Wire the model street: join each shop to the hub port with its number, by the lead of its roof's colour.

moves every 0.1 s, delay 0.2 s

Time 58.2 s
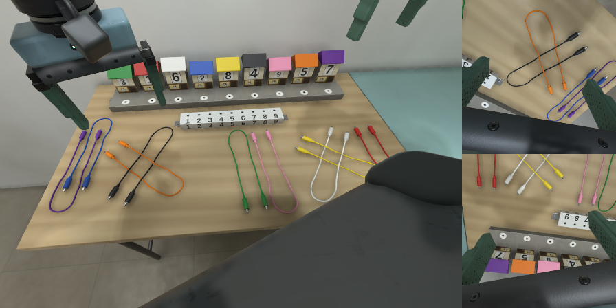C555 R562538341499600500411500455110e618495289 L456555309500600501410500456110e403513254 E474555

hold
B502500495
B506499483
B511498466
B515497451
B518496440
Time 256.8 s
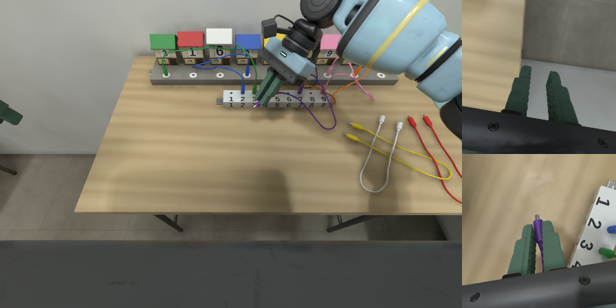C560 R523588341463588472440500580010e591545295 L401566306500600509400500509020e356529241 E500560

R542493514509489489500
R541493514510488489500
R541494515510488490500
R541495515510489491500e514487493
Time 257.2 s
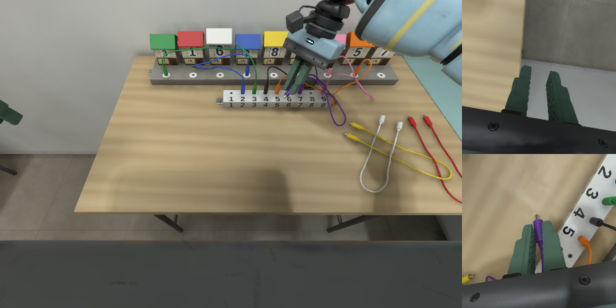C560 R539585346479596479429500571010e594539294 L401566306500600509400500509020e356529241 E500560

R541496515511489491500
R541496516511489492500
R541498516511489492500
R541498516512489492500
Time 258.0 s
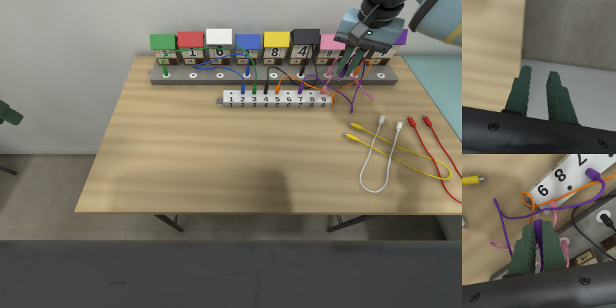C560 R577583361507599514409500541010e610534286 L401567306500600509400500509020e356530241 E500560

R539498516513489496500
R539498516513489496500
R539497516514489496500
R538496517514490497500e518503482
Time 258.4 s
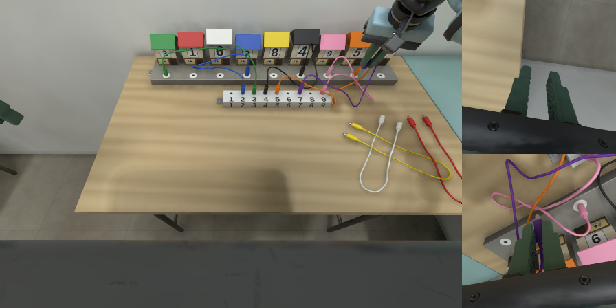C560 R592581368509595531404500527010e618536279 L401567306501600509400500509020e356530241 E500560

R538497516514490498500e517504482
R537499516514489498500e515506484
R536508516514489499500e513510485
R533517515512490499500
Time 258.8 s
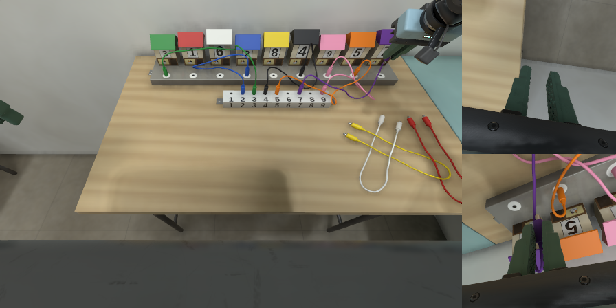C560 R608580375506586551401500512010e626538271 L401567306501600509400500509020e356530241 E500560

R521525511508494499500
R508528506
R501519502
hold
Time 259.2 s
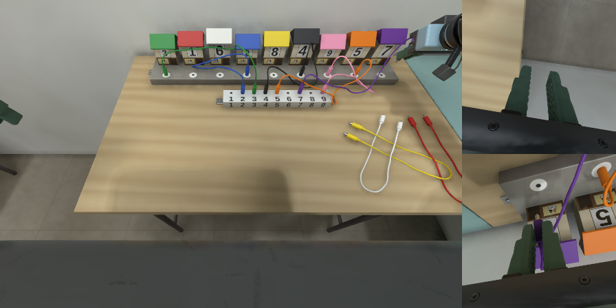C560 R620588381500577564400501500010e627543269 L401566306500600509400500509020e356529241 E500560

hold
hold
hold
R497500501
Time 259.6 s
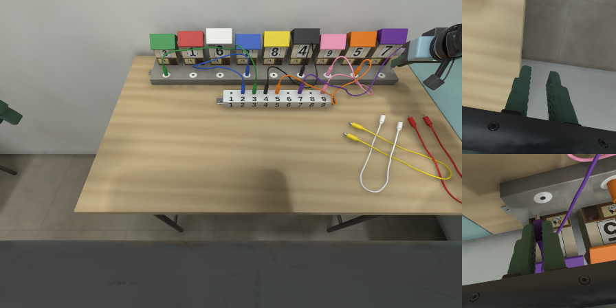C560 R620591381500577564400501500010e627544269 L401566306500600509400500509020e356529241 E500560

R494500502
R494504503
R495508502
R497511501
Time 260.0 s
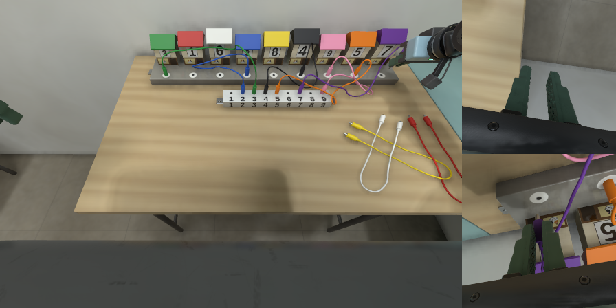C560 R618592382500577564400501500010e626544270 L401566306500600509400500509020e356529241 E500560

R498512501
R499511500
R500509500
R501507500
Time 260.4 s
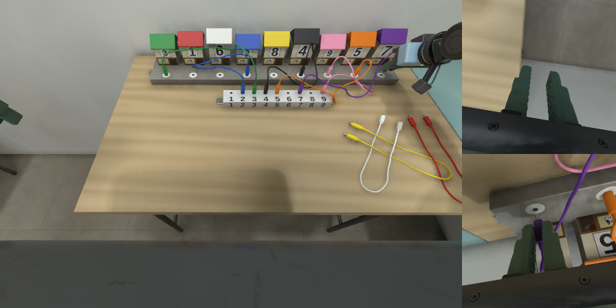C560 R617596382500577564400501500010e626546270 L401566306500600509400500509020e356529241 E500560

R500507500
hold
hold
hold
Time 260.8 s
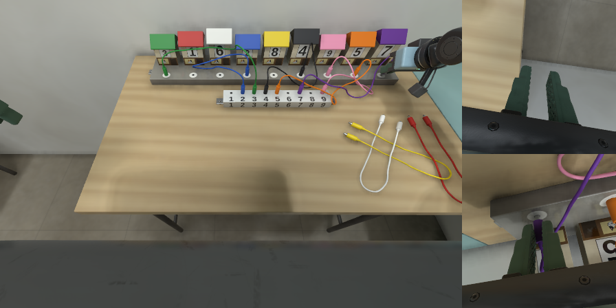C560 R617598382501576565400501500010e626547270 L401566306500600509400500509020e356530241 E500560

R499509500
R499514500
R499517500
R499521499
hold
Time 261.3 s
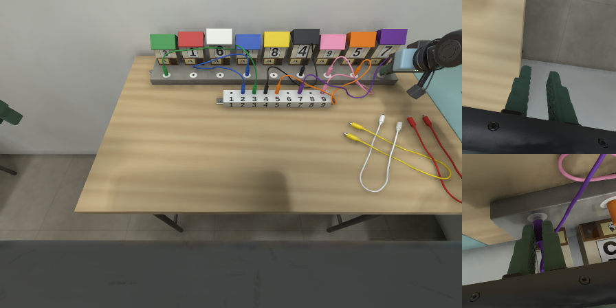C560 R617599383501575566400501500010e626548271 L402566306501600509400500509020e357530241 E500560

hold
R499511499
R499507500
R499502500
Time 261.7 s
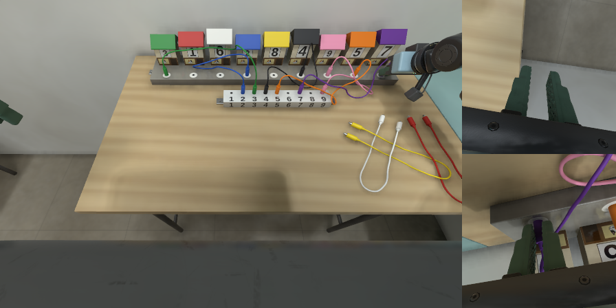C560 R617600383501575566400501500010e626548270 L402566306501600509400500509020e357530241 E500560

R499498500
R499497500
hold
hold
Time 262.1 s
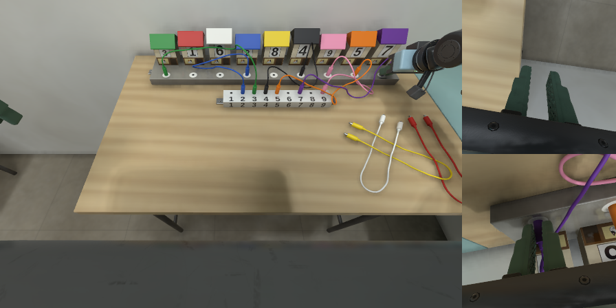C560 R617600382501577564400501500010e625548270 L401566306500600509400500509020e356529241 E500560

R500499500
hold
hold
hold
R500500500
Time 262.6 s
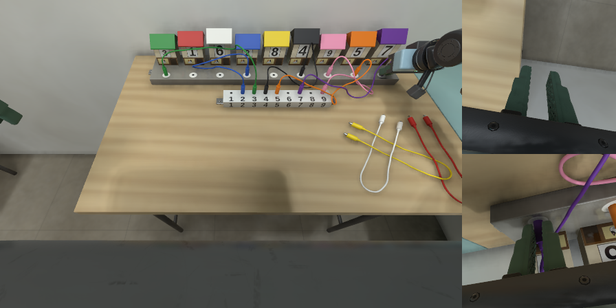C560 R617600382500577564400500500010e625548271 L401566306500600509400500509020e356529241 E500560

hold
hold
hold
R500500500500500500510
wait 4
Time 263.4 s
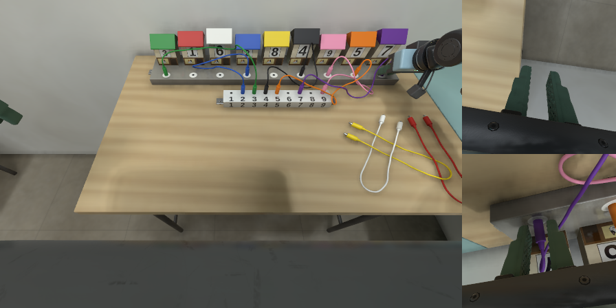C560 R617600382500577564400500500020e625548271 L401566306500600509400500509020e356529241 E500560

hold
R499490488
R499477476
R500465472
R499459473500499501500
R498458476498496501500
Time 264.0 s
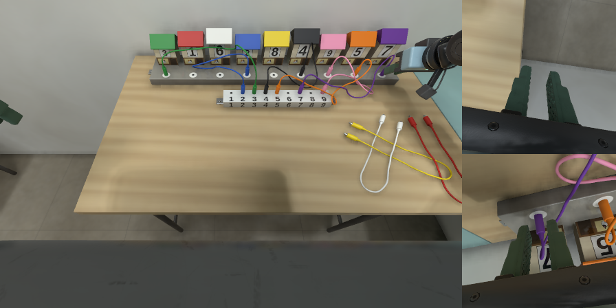C560 R617591374501577564400501500020e631544263 L401566306500600509400500509020e356529241 E500560

R498462478495493500500
R496477482493489500500
R496493485491486500500
R495501487491484499500e499495502
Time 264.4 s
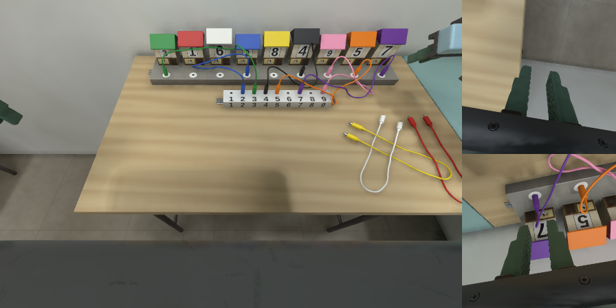C560 R616576364495580559401501490020e636539256 L401566306501600509400500509020e356529241 E500560

R495502487491484498500e498493505
R496501487491484498500e497497506
R496502487491485497500e497498505
R497502487491485497500
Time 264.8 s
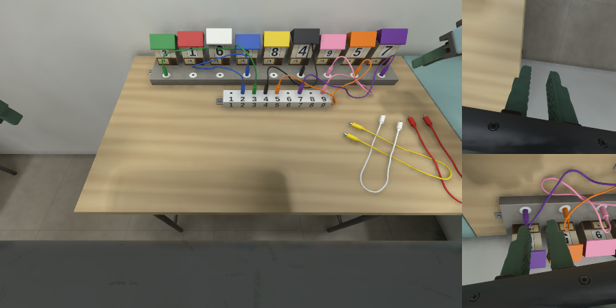C560 R614576359484588545406500466020e635537258 L401566306500600509400500509020e356529241 E500560

R497501486491485496500
R497501487492485495500
R498502487492485495500
R498502487492485495500
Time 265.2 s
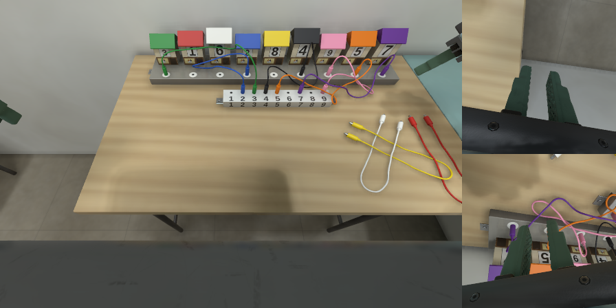C560 R613577353482594530416501446020e633536260 L401566306500600509400500509020e356529241 E500560

R498501487492484494500
R498501487493484494500
R499501487493485493500
R499501487494485493500
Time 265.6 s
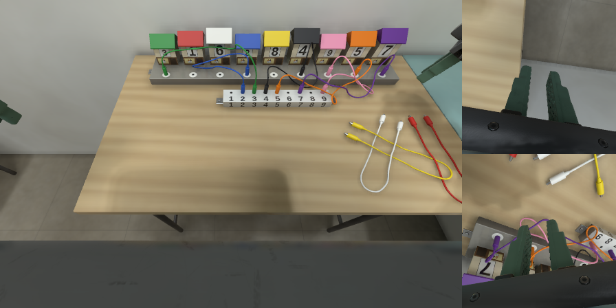C560 R612577347485598515431500427020e632535263 L401566306500600509400500509020e356529241 E500560

R499501488494485493500
R499502488495485492500
R499501488495485492500
R500501488495485492500e499495501
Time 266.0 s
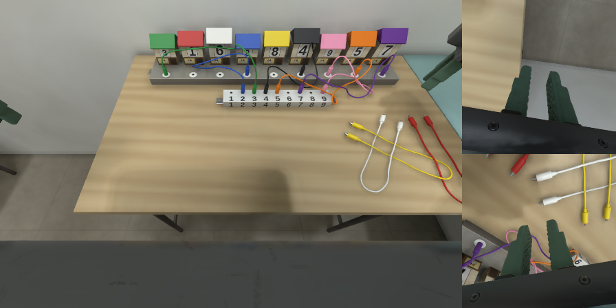C560 R612578341494600504450500414020e631534264 L401566306500600509400500509020e356529241 E500560

R500501489496485492500
R500500489497484492500
R500501489497484491500
R500500490498485491500
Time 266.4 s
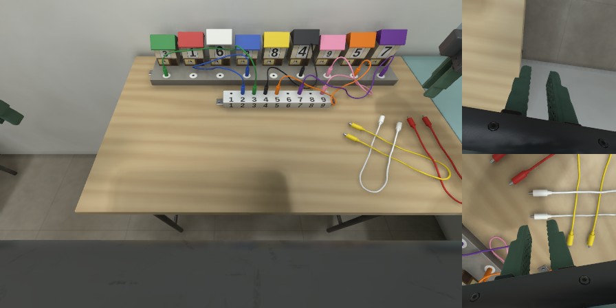C560 R612579336509600498474500403020e631534264 L401567306500600509400500509020e356530241 E500560

R500501489498485491500
R500501490499485491500
R500502490499485491500
R500502490500485491500
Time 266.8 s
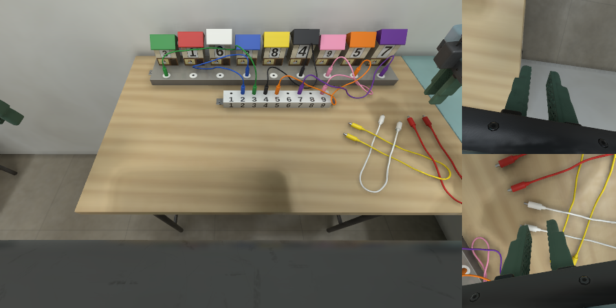C560 R612579332521598499494500400020e632534262 L401567306500600509400500509020e356530241 E500560

R500503491500485491500
R499502491501485491500
R499502491502485491500
R499502492502484491500e507498488
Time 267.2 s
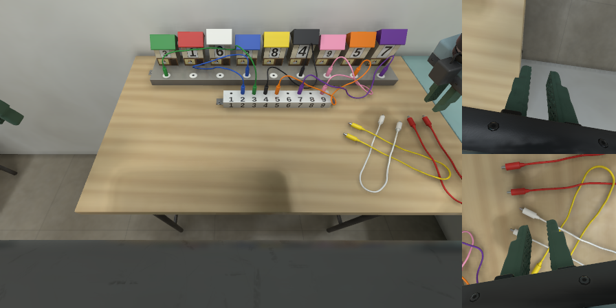C560 R612580328535594506517500401020e634534259 L401567306500600509400500509020e356530241 E500560

R500503492502484491500
R499502492503485491500
R499502492503485492500
R498502492504485492500
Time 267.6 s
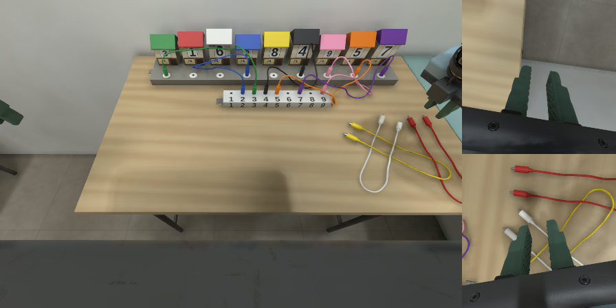C560 R612581324544587519540500408020e637534254 L401567306500600509400500509020e356530241 E500560

R499502492505485492500
R498502493505485493500
R498502493505485493500
R498503493506484493500
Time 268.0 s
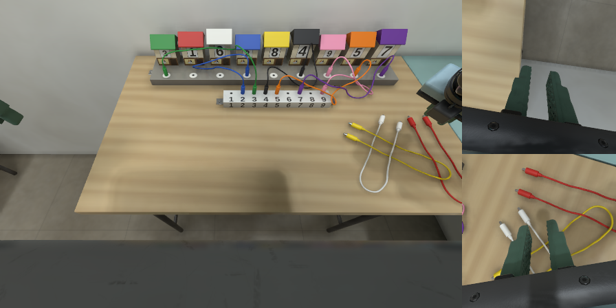C560 R611582321548580536560500420020e640536247 L401567306500600509400500509020e356530241 E500560

R498505494506484494500
R499510498506485494500
R501516502507485494500
R501518505506487495500
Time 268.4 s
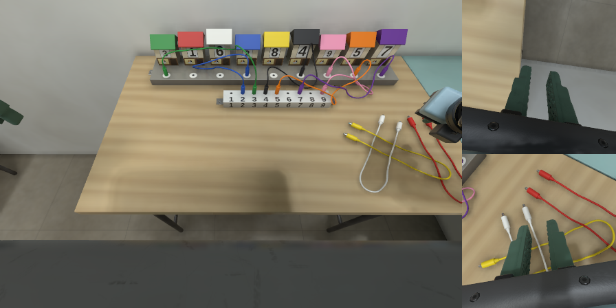C560 R610585319545571554577500436020e643538238 L401567306501600509400500509020e356530241 E500560

R501516505505490497500
R501510503503494499500
hold
hold
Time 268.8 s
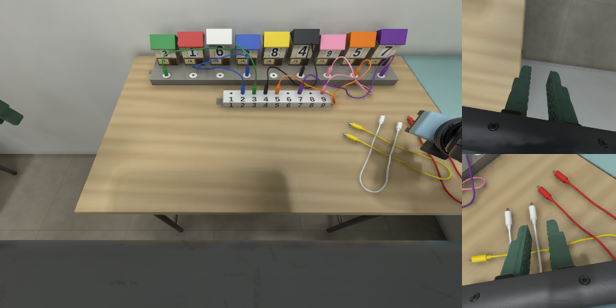C560 R610591320539564566586500449020e644540232 L401567306500600509400500509020e356530241 E500560

hold
R503503509500501500504
R506507519
R507510525500502500500
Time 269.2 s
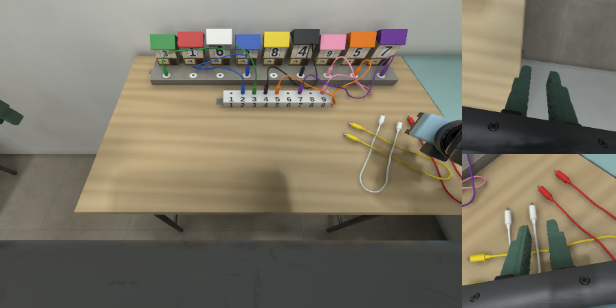C560 R611592323540564566586500448024e644540233 L401567306500600509400500509020e356530241 E500560

R508511526500502499500
R507516522
R505521516500501500500e496502515
R503522508e496502512
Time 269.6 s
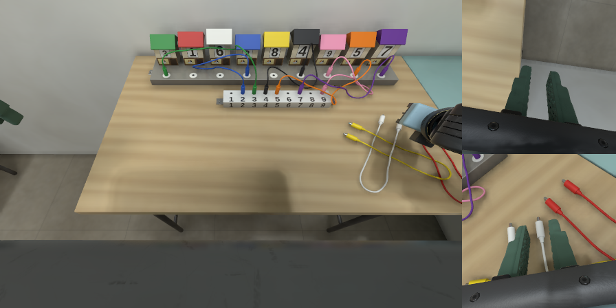C560 R614597332541564565585499447024e642542241 L401567306500600509400500509020e356530241 E500560

R502519503
R501516501
R501511501
R500506500
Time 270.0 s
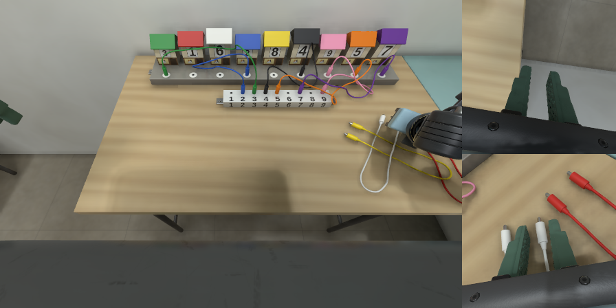C560 R615605335542564564584500446024e640543245 L401566306500600509400500509020e356529241 E500560

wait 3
R501501500
R501502500
hold
hold
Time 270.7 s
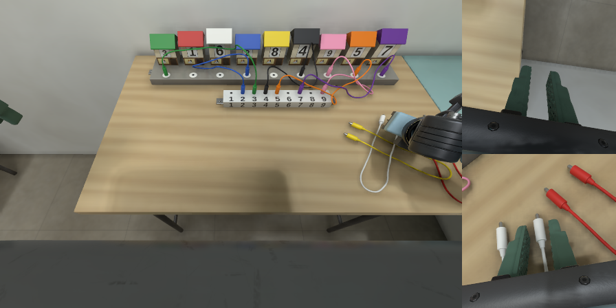C560 R615607335541564565584500446024e640543246 L401566306500600509400500509020e356529241 E500560

R500502500500500500476
hold
hold
hold
hold
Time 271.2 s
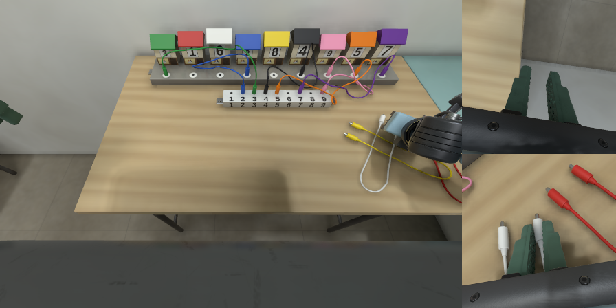C560 R615607335541564565584500446010e640543246 L402566306500600509400500509020e356529241 E500560

hold
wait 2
R501487500
R501471500499501500500
R497458500499501500500
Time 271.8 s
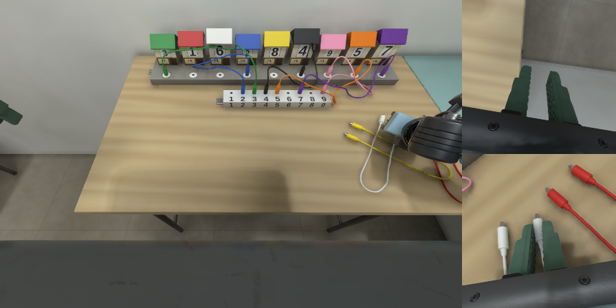C560 R615605335542564565584500446010e641543245 L401566306500600509400500509020e356529241 E500560

R491457499498503501500
R480466498496507503500
R469478496493511505500e489489530
R463489494492513506500e483489539
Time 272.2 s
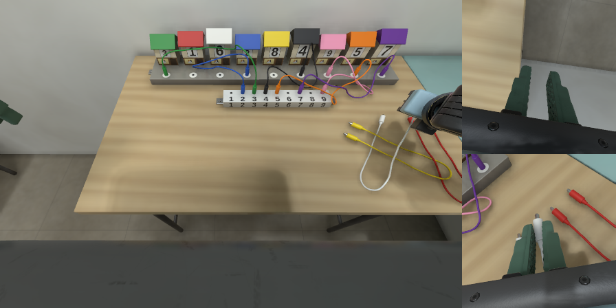C560 R611588334543567560581500442010e640539246 L401566306500600509400500509020e356529241 E500560

R461496493492513506500
R461500493492513507500
R461499493493513508500
R461500493494513508500
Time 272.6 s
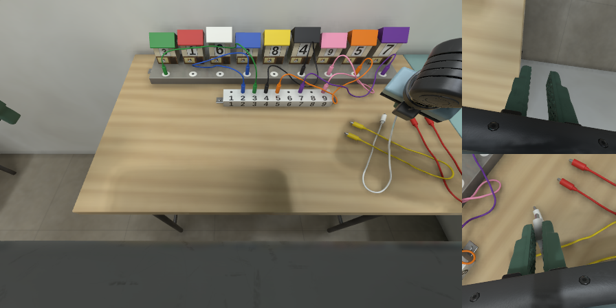C560 R594584331546578543569499427010e632534262 L401565305500600509400500509020e356529241 E500560

R460500493494513508500
R460500493494513508500
R460500494494513509500e474494525
R460499494495513509500e476485521
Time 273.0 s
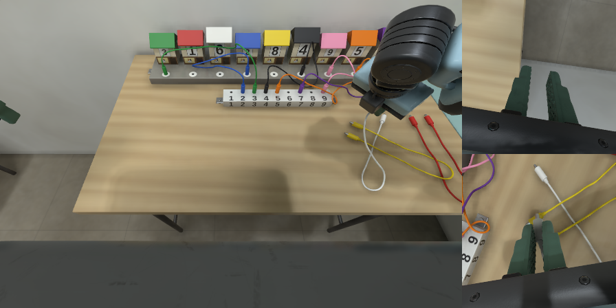C560 R577584327543586526553499415010e621535276 L401565305500600509400500509020e356529241 E500560

R460499494496513509500e474482520
R459500493496513510500e477491517
R459498494497513510500e479499515
R459498494497513510500e479502514
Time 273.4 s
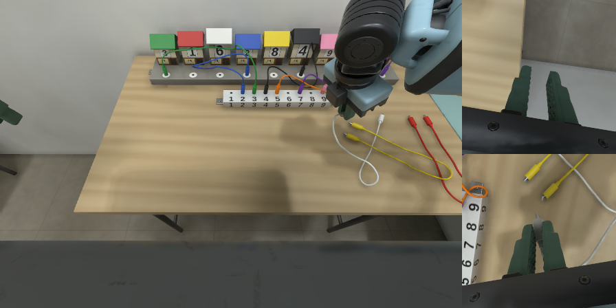C560 R560585325535593512536499407010e611530284 L401566305500600509400500509020e356529241 E500560

R459499494498513510500e479503513
R459499495498513510500e481503511
R460500495498513510500
R459498496499513511500
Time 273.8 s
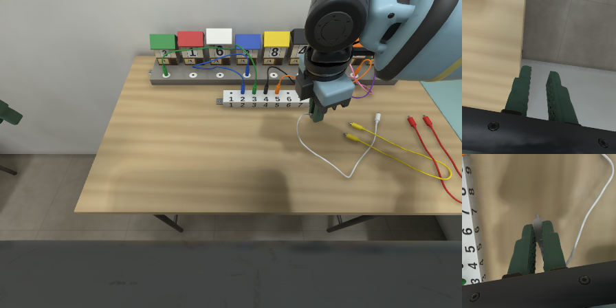C560 R542585322522598503516499401010e601531290 L401567306500600509400500509020e356530241 E500560

R459499495500513511500
R459498495501513510500
R459498496501513510500e483501507
R458498497501513510500
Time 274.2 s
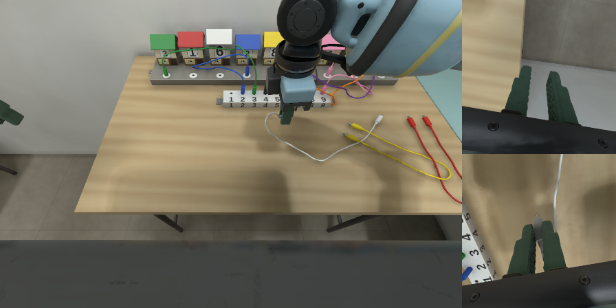C560 R524584320506600499497499400010e593534294 L401567306500600509400500509020e356530241 E500560

R459498497502512510500
R459498496502512510500e482512506
R459498496503513510500
R459498497503513510500
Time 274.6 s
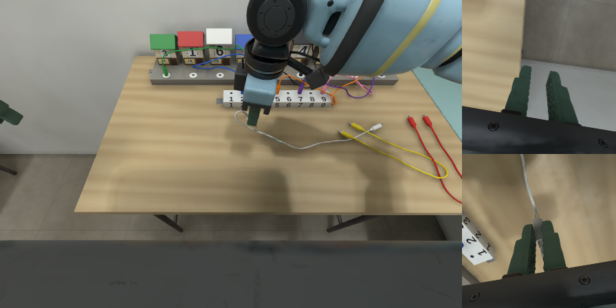C560 R503582318489599502475499403010e585536297 L401566306500600509400500509020e356529241 E500560

R459497498504513510500
R460497498505513510500
R460497497505513510500
R459497498505513509500e477500503
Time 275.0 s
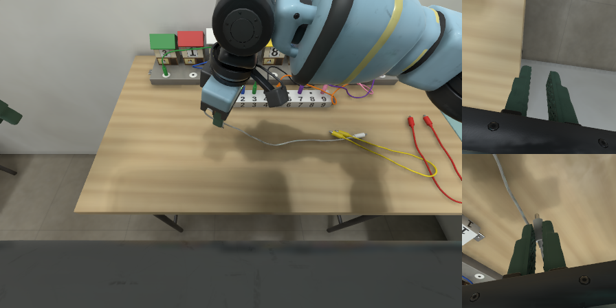C560 R485581316476596512456500410010e576539299 L401566306500600509400500509020e356529241 E500560

R459497498506513509500e473498503
R460497498506513509500e473500502
R462498498506512508500e472501500
R467497499506511507500
